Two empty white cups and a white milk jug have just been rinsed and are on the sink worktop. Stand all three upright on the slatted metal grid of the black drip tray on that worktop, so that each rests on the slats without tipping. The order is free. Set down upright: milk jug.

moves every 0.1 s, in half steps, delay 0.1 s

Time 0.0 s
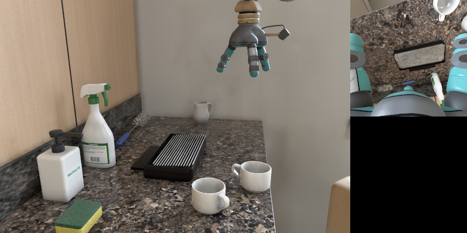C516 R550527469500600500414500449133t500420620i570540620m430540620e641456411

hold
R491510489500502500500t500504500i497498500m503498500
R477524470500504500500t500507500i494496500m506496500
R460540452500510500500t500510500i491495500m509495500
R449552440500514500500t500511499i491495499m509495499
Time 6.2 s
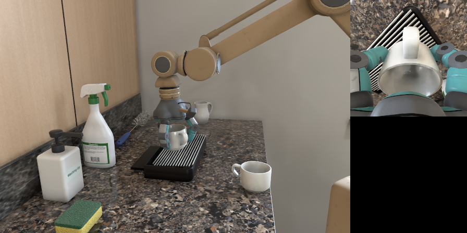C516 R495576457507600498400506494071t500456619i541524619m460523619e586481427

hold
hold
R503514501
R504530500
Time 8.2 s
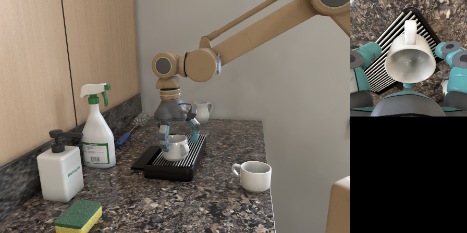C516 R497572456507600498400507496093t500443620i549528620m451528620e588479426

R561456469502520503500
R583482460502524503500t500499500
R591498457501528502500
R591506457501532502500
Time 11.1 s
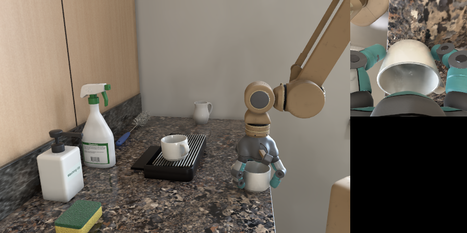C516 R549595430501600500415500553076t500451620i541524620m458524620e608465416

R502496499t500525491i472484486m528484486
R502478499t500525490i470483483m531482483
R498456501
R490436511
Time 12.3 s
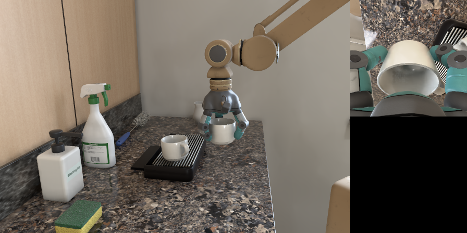C516 R527568452504600499415504553071t500455619i540523619m460523619e613463420

R432462568
R430464569501500497500
R430466569
R431476571
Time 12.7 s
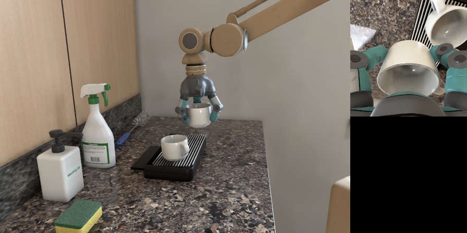C516 R511559469506600498415506553071t500455619i540523619m460523619e601471428

R435494569500500500500
R456536546i470484484m531484483
R482574521502500499500i470484484m531484483
R500578504i470485484m531484483
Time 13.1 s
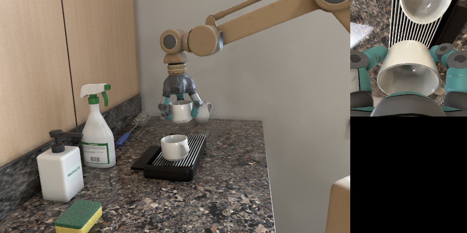C516 R501564479507600498415507553071t500455619i540523619m460523619e592479434

R504562500i470485484m531484483
R503534501i470485484m531484483
R502510499i470485484m531484483
Ri470485484m531484483
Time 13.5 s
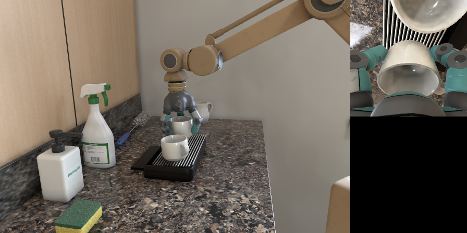C516 R501575479507600498415507553071t500455619i540523619m460523619e588483436

Ri470485484m531484483
R500500500i470485484m531484483
R501514497i470485484m531484483
R501528497i470485484m531484483
R501530497i470485484m531484483
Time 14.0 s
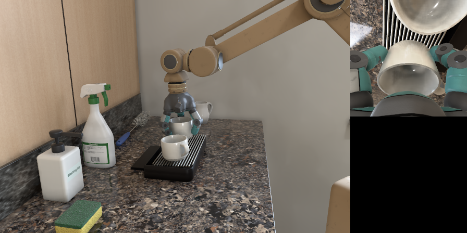C516 R502577479507600498415507553071t500455619i540523619m460523619e587484436

R501524497t500518493i476488489m525488489
R503514498t500506499i491496498m509495498
R502506499t500499500i499500500m501500500
Ri501500500m499500500
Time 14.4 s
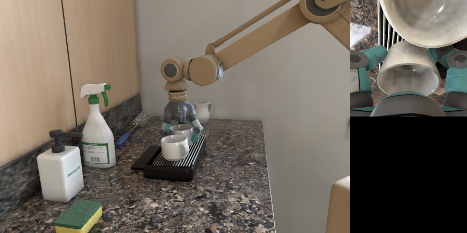C516 R502582479507600499415507553072t500454619i540523619m459524619e586485437

hold
Rt500499500
Rt500498500i502501500m499501500
Rt500495500i504502500m497502500
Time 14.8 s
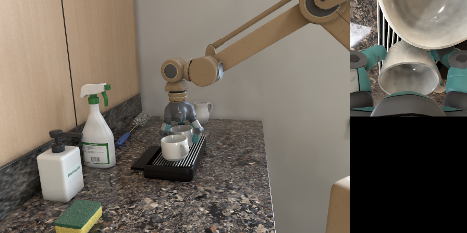C516 R502583479507600498415507553076t500452619i542524620m457525620e586486437

Rt500495500i505503500m496502500
Rt500497500i503502500
R500496500m499501500
R500474500t500497500i503502500m497501500
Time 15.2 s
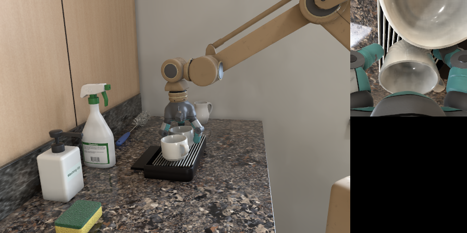C516 R502582479507600498415507553084t500448619i546526620m454526620e586485437

R498446501
R497422507501500502500i502501500
R500414519
R510432550505500504500
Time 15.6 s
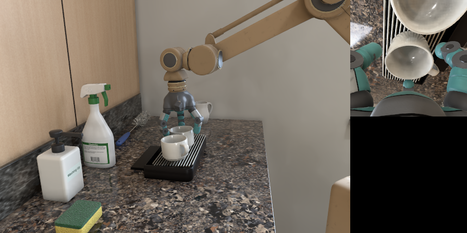C516 R501570480506600499415506553089t500445619i548527620m452527620e590481435

R517458581508500505500
R524482598509500506500
R524498603510500508500
R526502602510500508500
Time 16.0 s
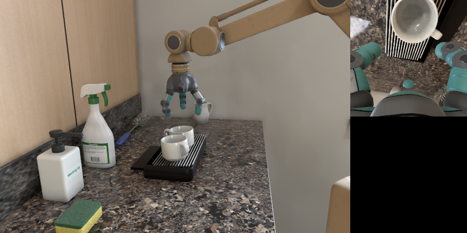C516 R504562494503600503415501553089t500445619i548527620m452528620e592481439

R527504601511500507500
R527504601512502509500
R526504602514502510500
R526504602514500510500
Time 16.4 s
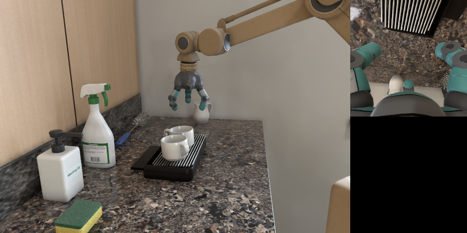C516 R510563519496599512416491553089t500445619i548527620m452528620e595484449

R526504602512500509500
R526504602512500509500
R525504600512500509500
R526504599512500509500
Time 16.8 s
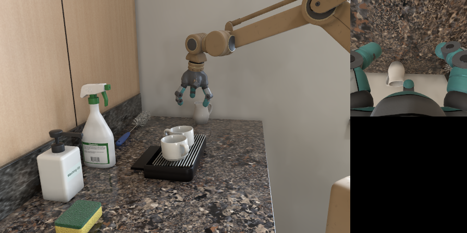C516 R516564541490597520417481552089t500445619i548527620m452528620e597488457

R526504599512500509500
R526504602512500509500
R526504602512500509500
R525504600510500508500
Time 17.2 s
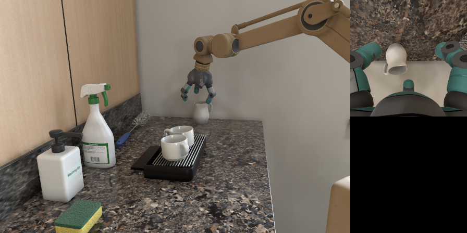C516 R521565561485595528418472550089t500445619i548527620m452528620e598494464

R523504597509500506500
R521504586508500505500
R518502571508502505500
R510500539
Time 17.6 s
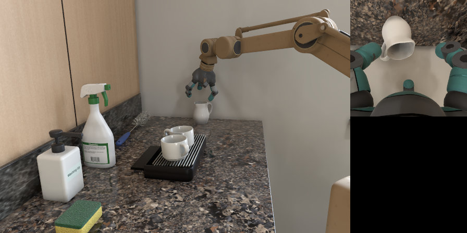C516 R527566583480592534419465548089t500445619i548527620m452528620e599510476

hold
hold
hold
R500522496497502499500
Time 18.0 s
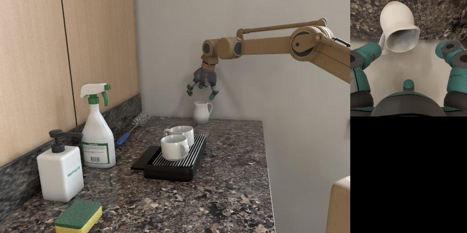C516 R527566587480591535420464548089t500445619i548527620m452528620e599511477

R499544494496504500500
R499562494496504500500
R501568497494504499500t500502500i498499500m502499500
R500560500t500505500i496497500m504498500
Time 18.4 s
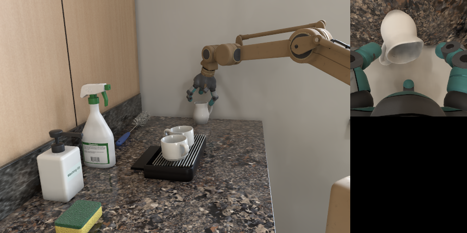C516 R527574586480592533421465550089t500445619i548527620m452528620e599513478

R500542500
R501520497t500505500i496497500m504498500
Rt500505500i496497500m504498500
R502500499t500505500i496497500m504497500
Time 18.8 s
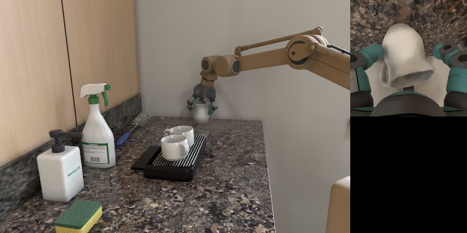C516 R527584586481593532421466552081t500449619i544525620m455526620e598517479

Rt500505500i496497500m504497500
Rt500505500i496497500m504497500
Rt500499500i496497500m504497500
Ri496497500m504497500
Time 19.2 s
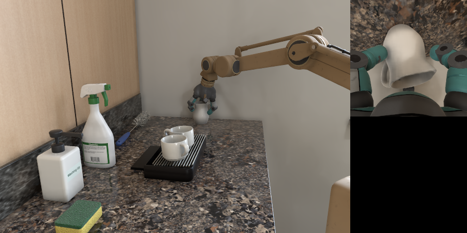C516 R527584585481593532421466552070t500455619i539523620m460523620e598517479

Rt500498500i496497500m505497500
Ri496497500m505497500
Ri496497500m505497500
Ri496497500m501500500
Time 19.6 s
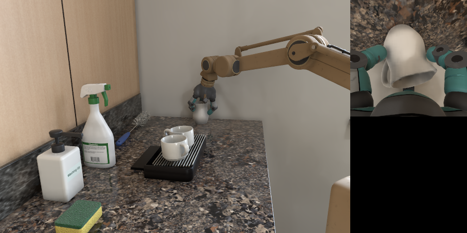C516 R527584586481593532421466552065t500453619i535520620m464521620e598517479

Ri499499499m501499499
Rt500507499i492495497m509495497
Rt500515495i482490490m520489490
Rt500523491i473485482m528484482
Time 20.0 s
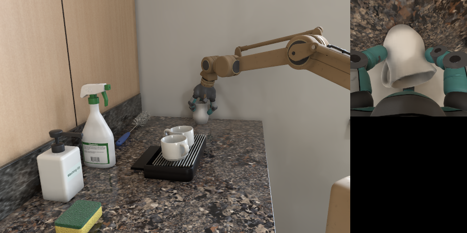C516 R527584586481593532421466552060t500456619i533519619m466520619e598517479

Rt500523490i472484480m529484480
Rt500521491m527484481
R500490500m526485482
R500472500
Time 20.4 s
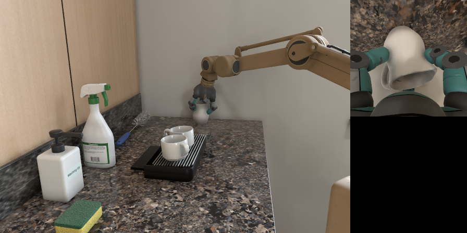C516 R527584586481593532421466552057t500457618i532519619m468519618e598517479

R500448496
R499422487
R494418468
R487440437
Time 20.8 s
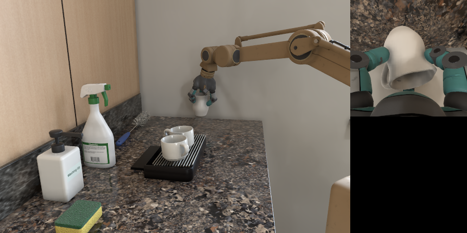C516 R527572584481593532421466552057t500458618i532519619m468519618e598513478

R480464411501500497500
R476480397
R476490397
R477496399499500498500
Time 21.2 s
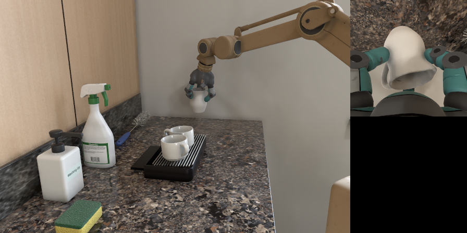C516 R521565562482593532421467552057t500458618i532519619m468519618e599492463

R477496399498500497500
R474496398498500497500
R474496398498500497500m526486483
R476496397
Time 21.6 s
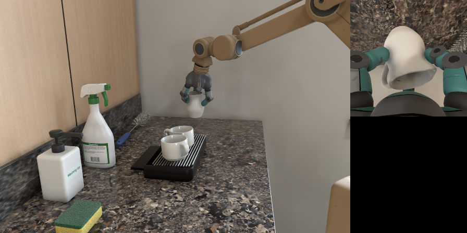C516 R516565540484594532420469552057t500458618i532519619m468519618e599483452

R476496397499500498500m527486483
R477496399500500496500m527486483
R477496399m527486483
R475496400m527486483
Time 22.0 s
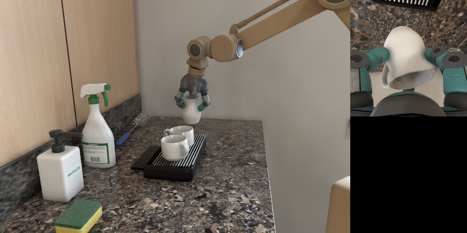C516 R511564518486594532420471552057t500458618i532519619m468519618e600477442

R477496406499500498500i472484480m527486483
R482496422m527487483
R488498444m527487483
R495498473m527487483
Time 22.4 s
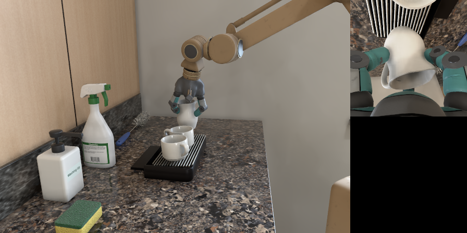C516 R507564501487594532420471552057t500458618i532519619m468519618e600474434

Rm527487483
Rm527487483
Rm527487483
R502502499494498499500m527487483
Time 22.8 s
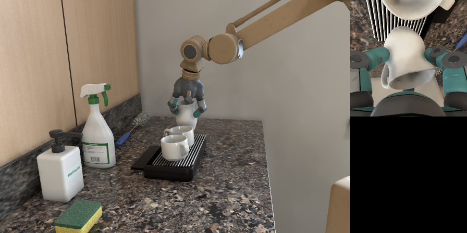C516 R506564500487594531420472552057t500458618i532519619m468519618e600474434

R503518501484498501500m527487483
R503530505481500500500m527487483
R503530505488500500500m527487483
R503524501t500512496i481490490m518492492
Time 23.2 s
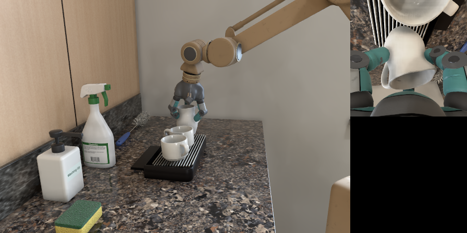C516 R507570501487597521419477554057t500458618i532519619m468519618e598476438

R503514498t500502499i496498499m504498499
Rt500499500i499500500m501500500
R500500500i500500499m500500499
Rt500498500i500500499m500500499
